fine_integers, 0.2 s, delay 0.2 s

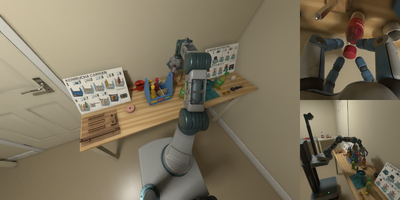R 748 -214 178, 36 -8 -93, 46 88 10, 45, tips 0 -32 157, 32 0 157, 0 32 157, -32 0 158. Base. Camera 13 149 733, 59 -11 -80, -19 -98 0
74792,-21449,17751,6756,26844,126,4471,0,-3184,15733,3152,0,15723,0,3186,15749,-3198,0,15767,0,0,0

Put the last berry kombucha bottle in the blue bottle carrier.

74709,-21470,17520,6758,26835,126,4071,0,-2587,15732,2613,0,15724,0,2592,15746,-2603,0,15764,0,0,0
